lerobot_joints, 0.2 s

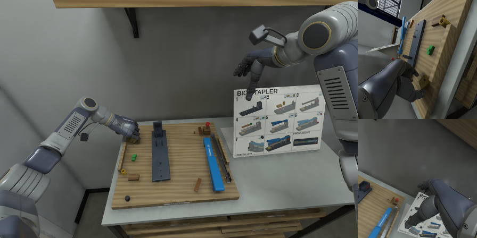R joints 30 84 -39 87 57 -96 32, 581 -145 362, 12 20 -97, 98 14 15, 96, tips 15 -12 123, 21 106 124, 4 106 125, -13 107 122, -28 104 102. L joints 45 65 -64 50 98 -83 -119, 601 271 52, 42 -13 -90, 29 96 0, 26, tips 15 -18 124, 15 -75 125, 6 -44 75, -10 -40 66, -22 -39 59. Torso joints 561. Base. Camera 118 9 610, 75 7 -66, 10 -100 0
{"right_j1.pos": 30.2, "right_j2.pos": 83.9, "right_j3.pos": -39.3, "right_j4.pos": 86.8, "right_j5.pos": 56.6, "right_j6.pos": -96.2, "right_j7.pos": 31.8, "right_grip.pos": 100, "right_thumb_x.pos": 14.9, "right_thumb_y.pos": -12.0, "right_thumb_z.pos": 123.1, "right_index_x.pos": 21.1, "right_index_y.pos": 105.6, "right_index_z.pos": 124.2, "right_middle_x.pos": 3.9, "right_middle_y.pos": 106.3, "right_middle_z.pos": 125.3, "right_ring_x.pos": -12.6, "right_ring_y.pos": 106.7, "right_ring_z.pos": 121.6, "right_little_x.pos": -28.2, "right_little_y.pos": 104.4, "right_little_z.pos": 102.2, "left_j1.pos": 44.8, "left_j2.pos": 64.9, "left_j3.pos": -64.1, "left_j4.pos": 50.0, "left_j5.pos": 97.9, "left_j6.pos": -82.9, "left_j7.pos": -119.1, "left_grip.pos": 27, "left_thumb_x.pos": 14.8, "left_thumb_y.pos": -18.3, "left_thumb_z.pos": 124.5, "left_index_x.pos": 15.2, "left_index_y.pos": -74.9, "left_index_z.pos": 125.1, "left_middle_x.pos": 6.3, "left_middle_y.pos": -43.6, "left_middle_z.pos": 74.5, "left_ring_x.pos": -10.0, "left_ring_y.pos": -40.2, "left_ring_z.pos": 65.9, "left_little_x.pos": -21.7, "left_little_y.pos": -38.9, "left_little_z.pos": 59.5, "t1.pos": 560.8, "forward.pos": 0.0, "left.pos": 0.0, "turn_left.pos": 0.0}

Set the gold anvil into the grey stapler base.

{"right_j1.pos": 30.2, "right_j2.pos": 83.9, "right_j3.pos": -39.3, "right_j4.pos": 86.9, "right_j5.pos": 56.6, "right_j6.pos": -96.2, "right_j7.pos": 31.8, "right_grip.pos": 100, "right_thumb_x.pos": 14.9, "right_thumb_y.pos": -12.0, "right_thumb_z.pos": 123.1, "right_index_x.pos": 21.1, "right_index_y.pos": 105.6, "right_index_z.pos": 124.2, "right_middle_x.pos": 3.9, "right_middle_y.pos": 106.3, "right_middle_z.pos": 125.3, "right_ring_x.pos": -12.6, "right_ring_y.pos": 106.7, "right_ring_z.pos": 121.6, "right_little_x.pos": -28.2, "right_little_y.pos": 104.3, "right_little_z.pos": 102.2, "left_j1.pos": 44.3, "left_j2.pos": 63.6, "left_j3.pos": -64.1, "left_j4.pos": 48.8, "left_j5.pos": 97.2, "left_j6.pos": -82.0, "left_j7.pos": -120.6, "left_grip.pos": 27, "left_thumb_x.pos": 14.9, "left_thumb_y.pos": -18.1, "left_thumb_z.pos": 124.5, "left_index_x.pos": 15.1, "left_index_y.pos": -75.1, "left_index_z.pos": 125.1, "left_middle_x.pos": 6.2, "left_middle_y.pos": -43.6, "left_middle_z.pos": 74.6, "left_ring_x.pos": -9.7, "left_ring_y.pos": -40.3, "left_ring_z.pos": 66.4, "left_little_x.pos": -21.5, "left_little_y.pos": -38.9, "left_little_z.pos": 59.5, "t1.pos": 560.8, "forward.pos": 0.0, "left.pos": 0.0, "turn_left.pos": 0.0}
